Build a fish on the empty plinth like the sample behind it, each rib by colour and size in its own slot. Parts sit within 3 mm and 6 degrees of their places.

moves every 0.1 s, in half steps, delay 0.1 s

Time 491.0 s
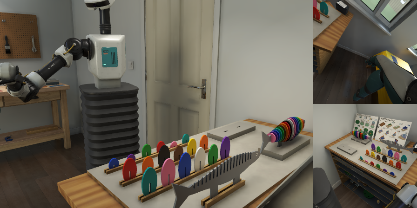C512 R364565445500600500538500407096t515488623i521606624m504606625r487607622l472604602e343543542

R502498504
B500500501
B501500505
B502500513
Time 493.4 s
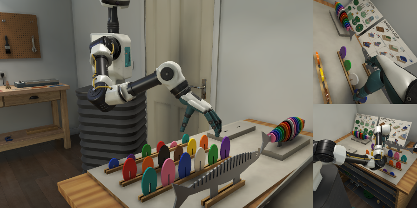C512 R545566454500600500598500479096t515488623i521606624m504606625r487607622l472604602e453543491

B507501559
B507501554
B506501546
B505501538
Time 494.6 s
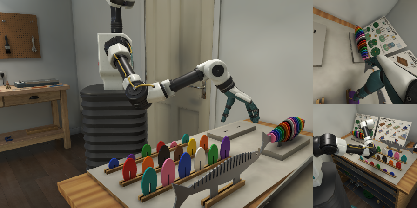C512 R580566481500600500600500502096t515488623i521606624m504606625r487607622l472604602e483543496

R491494486500506500500t500506501i500494501m500493500r500493500l500495503
R483488463500512500500t500512501i500488501m500488500r500488500l500491505
R468482432500522500500i500486501m500488500r500488500
R458478408500530503500t500513500i500488500m500488500r500488500l501490504
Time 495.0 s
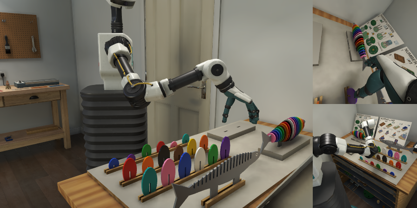C512 R577564474500600500600500494082t515498624i521594626m504596625r488596622l472597606e478539492

R451476390500536503500t500512500i500489500m500488500r500488500l501490503
R446472380500540503500t500513500i500489500m500488500r500488500l500491502
R445472376500542503500t500513500i500489500m500488500r500488500l500486501
R444470375500542503500t500512500i500489500m500488500r500488500l500488500
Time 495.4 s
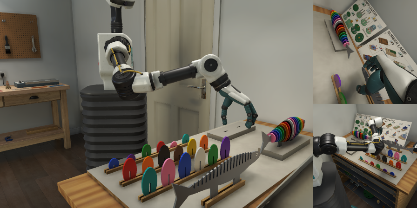C512 R567560449498600501594503467054t515513624i521581626m504582625r488582622l472584609e470526482

R442472379499540501500t500510500i500488500m500488500r500488500l500489500
R441476383497540500500t500509500i500494500m500495500r500495500l500496500
R445494396497536497500t500502500i500495500m500495500r500495500l500495500
R450518411496530496500t500502500m500497500
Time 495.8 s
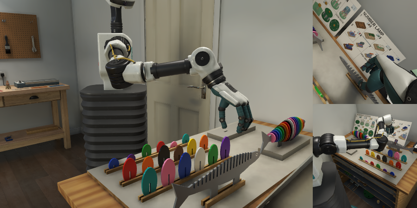C512 R556556425498600502582502442033t515523624i521570626m504572625r488572622l472574609e467517479

R461544437497522497500t500501500i500497500m500498500
R473562459499516499500t501511498i500493499m500497499
R487558485t500504499i500497499
R496540499497502500500t500500501i500501500m500499500
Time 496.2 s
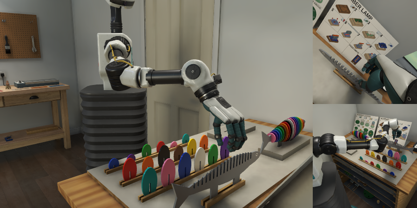C512 R550567414500600501574501433022t516529623i521565625m504568625r488569622l472571609e467522480

R499518504t499496501
hold
Rt500499500
hold
hold
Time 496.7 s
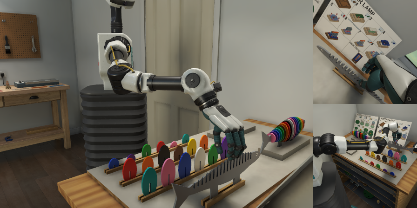C512 R550570414500600500574500433028t515525624i521568625m504568625r488569622l472571609e468524481

hold
R497496506
R496494507
R494492509
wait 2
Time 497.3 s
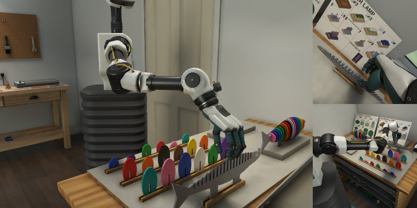C512 R550570415500600500574500433028t515525624i521568625m504568625r488569622l472571609e467523480

hold
R497512503
R497528503
R499546504
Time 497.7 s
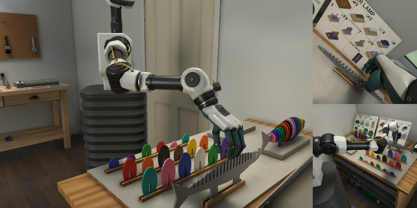C512 R550572414500600500574500433028t515525624i521568625m504568625r488569622l472571609e467525481

R500552503
R500552503
R499544504t500506500i500495500m500495500r500495500l500495500
R499532504
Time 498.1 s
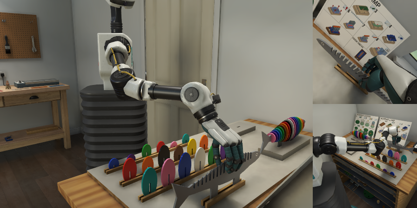C512 R550583414500600500574500433028t515525624i521568625m504568625r488569622l472571609e471531485

R497520503i500494500m500495500r500495500l500495500
R497508503t500505500i500494500m500495500r500495500l500495500
Rt500504500i500495500m500495500r500495500l500495500
Rt500505500i500494500m500495500r500494500l500495500
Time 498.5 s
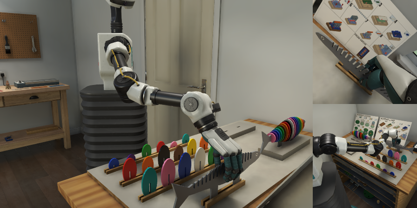C512 R550587414500600500574500433014t515532625i521561626m504561625r488562622l472564609e473533486

Rt500505500i500494500m500495500r500494500l500494500
Rt500505500i500494500m500495500r500494500l500495500
Rt500505500i500494500m500495500r500494500l500494500
Rt500500499i500498500m500495500r500495500l500495500
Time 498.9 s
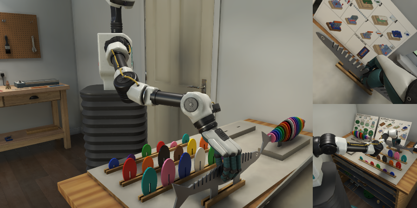C512 R550587414500600500574500433004t515537625i521555626m504555625r488555622l472557609e473533486

Rt500506498i500495498m500499499r500494500l500494500
Rt501514495i499491496m500499498
Rt502524490i499490495m500498497
Rt503525490i499490495m500497498
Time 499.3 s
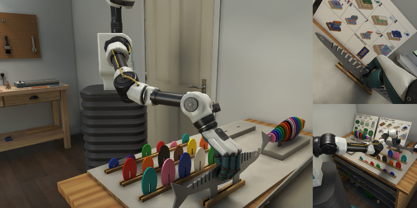C512 R550587414500600500574500433001t515536625i521552626m504552624r487549622l472551609e473533486

Rt502525490i499489495m500496499r500498500l501498500
Rt502524491i499489495r501496498
Ri499489495m500497499
Ri499489495
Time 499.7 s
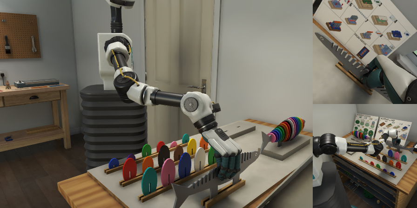C512 R550587414500600500574500433000t515537625i520552626m504551624r488548622l473549609e473533486

hold
R497492503
R497476503
R499452504
R500422511
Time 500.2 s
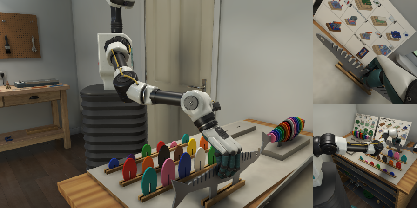C512 R550583414500600500574500433000t515537625i520552626m504551624r488548622l473549609e471531485

R503404525
R513408552i500489495r500498499
R525428583
R535452610
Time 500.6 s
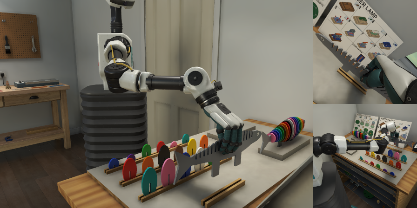C512 R553567423500600499574500433000t515537625i520552626m504551624r487548622l473549609e463520479

R542464628
R545470634
R547470638500498500500
R547470635
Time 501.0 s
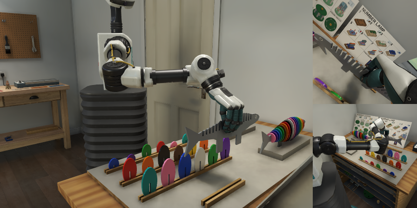C512 R563561450500600499574499433000t515537625i520552626m504551624r487548622l473549609e465526481

R547470635
R547474635500500500500
R548482640
R547494638497498500500
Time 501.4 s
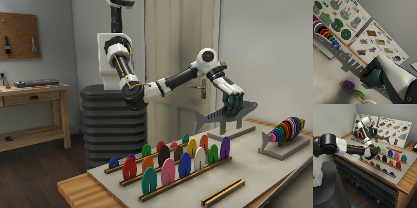C512 R572556477500600499574499433000t515537625i520552626m504551624r487549622l473549609e484548501

R545502637
R544508638
R544508638499500499500
R544508635
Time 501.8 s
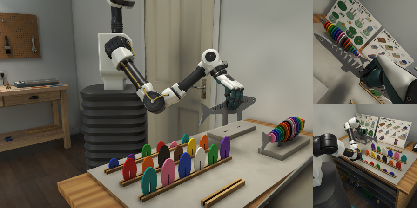C512 R582558505501600498575498434000t515537625i520552626m504551624r487549622l473549609e501559533

R544506638
R544506635500498497500
R541510633
R537522620
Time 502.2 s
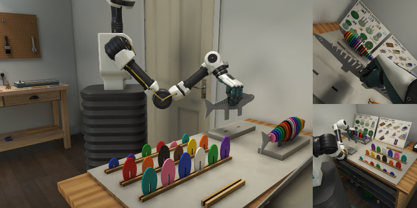C512 R592560533502600497575497434000t515537625i520552626m504551624r487549622l473549609e508558562

R531534600499500499500
R520556568
R510570541
R503564517
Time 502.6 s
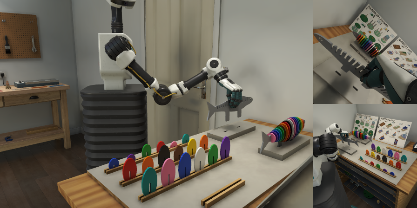C512 R597571548502600496575496434000t515537625i520552626m504551624r487549622l473549609e505558574

R500546506
R499520501
hold
hold
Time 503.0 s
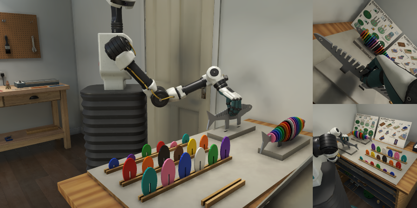C512 R597578549503600497575496434000t515537625i520552626m504551624r487549622l473549609e503560574

R497496503
hold
hold
R497496500
hold
hold
R499496501
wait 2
R499498501501502501500
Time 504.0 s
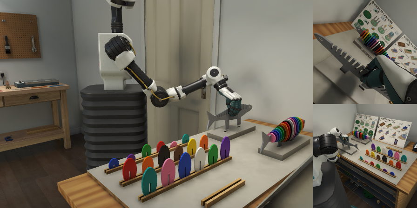C512 R597578549503600497575496434000t515537625i520552626m504551624r487549622l473549609e503560574

R499500501506504503500t501524490i500490495m501497498
R500502500507506504500
R500502500507508504500
hold
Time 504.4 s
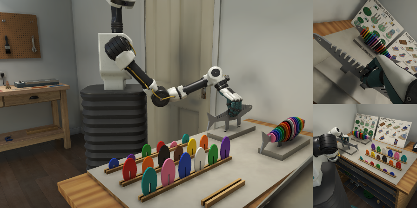C512 R597579549500600501573501431000t515537625i522552626m504551624r487549622l473549609e505559572

hold
hold
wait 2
R499496501500504500500
R499498501499506501500
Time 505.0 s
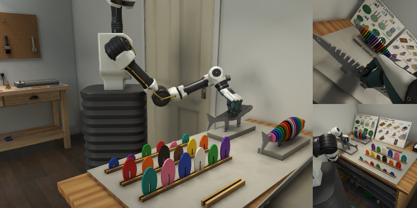C512 R597579549500600502572502430000t515537625i522551626m505551624r487549622l473549609e505559572

R497500503499506501500
R497504503
R497506503
R499506501
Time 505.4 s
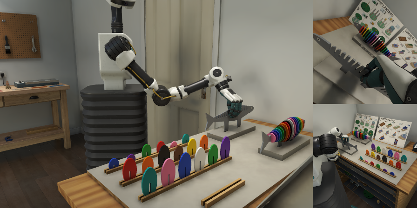C512 R597580549499600501569502428000t515537625i522552626m505551624r487549622l473549609e505558573

R499506501
R499506501
R497508503
R497508503
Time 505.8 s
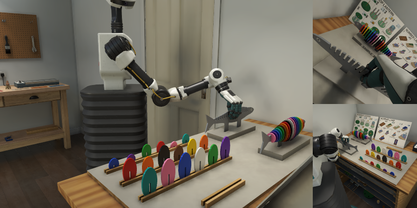C512 R597582549499600501569502428000t515537625i522551626m505551623r487549622l473549609e505559573

R499508501
R499506501
R497506503
R497504503
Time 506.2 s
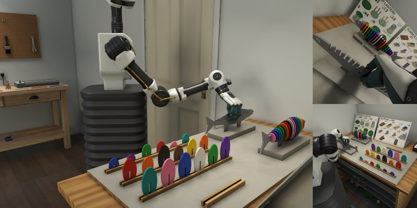C512 R597585549499600501569502428000t515537625i522551626m505551623r487549622l473549609e504560572

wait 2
Rt502519493i499493497m500497499
R500496503t500506498i500498499m500499499r500499500
Rt500499500i500501500m500501500r500501500l500501500
Rt500497500i500504501m500504500r500504500l500504500
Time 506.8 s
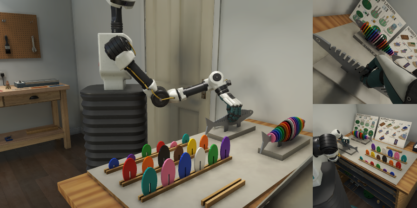C512 R597585549499600501569502428001t515535625i522551626m504551623r487549622l473549609e504559572

R497494503t500496499i500509502m500506500r500505500l499505500
R497490503t500486499i501523499m500513501r500518500l499521501
R499480501t501483499i500525499m500517502r500521500l500522500
R499464501t500490500i499516499
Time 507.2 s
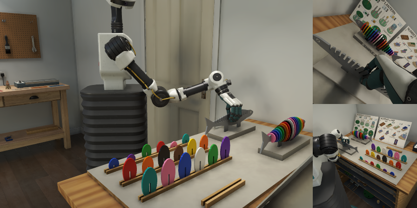C512 R597585549499600501569502428020t515527624i522563628m504560624r487560622l471562610e504559573

R499442501t500498500i499505499m500508501l501508499
R497424503m500503500
R499420501i500498499
R499428501l500501500
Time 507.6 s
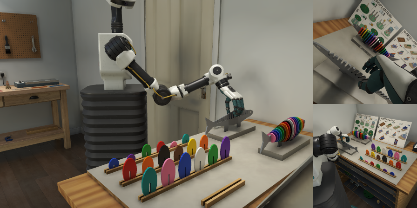C512 R597573549499600501569502428037t515521624i521573626m504572625r487573622l473574609e508556573

R497446500
R496464501
R499480501
R499490501
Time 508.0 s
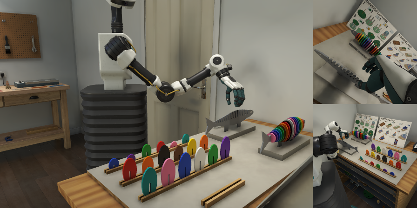C512 R597563549499600501569502428036t515521624i521573625m504572625r487573622l473575609e511553574

hold
hold
R497496503
hold
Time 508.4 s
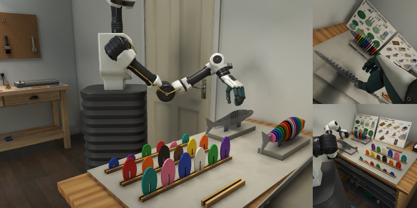C512 R597563549499600501569502428036t515521624i521573625m504572625r487573622l473575609e511553573

Rt500499500i500501500
Rt500492501i499510502m500492496r501495498l500499500
Rt500481502i497520502m501476477r501477485l503485496
Rt500472500i495528499m501474462r502467464l506468480
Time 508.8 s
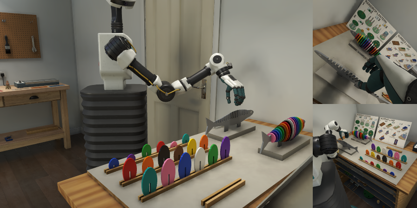C512 R597563549499600501569502428041t515517625i520578627m505567623r488570621l473574609e511553574

Rt500474497i497522497m500482460r503473454l506467462
Ri496516496m500493472r502488463l503480457
Ri497506498m501498486l501494472
Rm501499494
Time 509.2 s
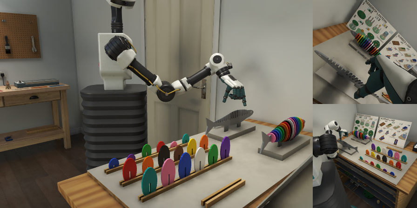C512 R597563549499600501569502428070t515489623i517604624m506544579r490539573l479538568e511553574

Rm500499497r500501495l500500495
Rl500501497
Rm500500499r500500498l500500498
Rr500501499l500500499 B500503498
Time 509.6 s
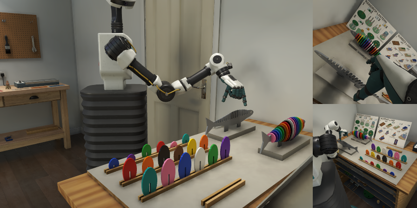C512 R597563549499600501569502428072t515488623i515605624m506543575r490540567l479539560e511553574

B502513491
B504527482
B506541473
B507552467
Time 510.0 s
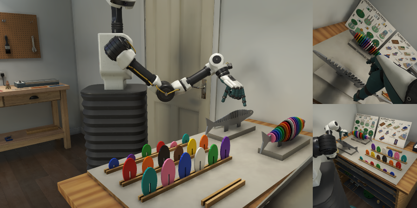C512 R596563549499600502567502426072t515488623i515605624m506543574r490540566l478539560e511552582

B509559462
B510561460
B510559461
B508553464
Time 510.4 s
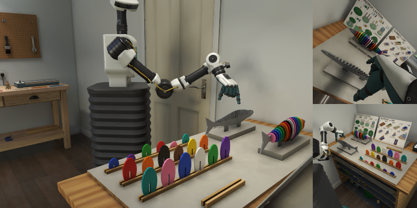C512 R593562561499600501558501419072t515488623i515605624m506543574r490540566l478539560e512552599

B507544470
B505533478
B503519487
hold
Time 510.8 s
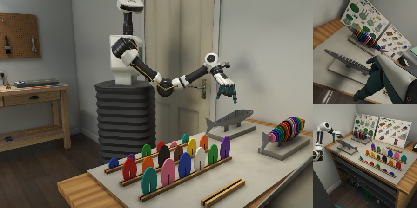C512 R592563566499600501551502414072t515488623i515605624m506543574r490540566l478539560e513553609

hold
hold
hold
hold
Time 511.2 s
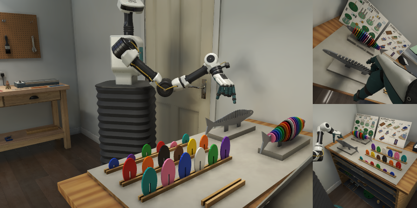C512 R591563564499600502551502414072t515488623i515605624m506543574r490540566l478539560e513553609

hold
hold
hold
hold
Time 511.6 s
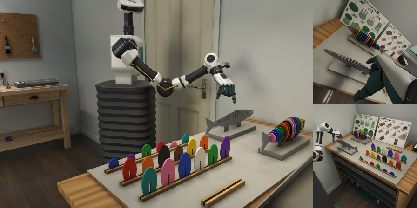C512 R592563566499600501551502414072t515488623i515605624m506543574r490540566l478539560e513553609

hold
R485494491499506497500t500509502i500496502
R466490475499514497500t500517502i500489502
R440490452500522493500i500489501
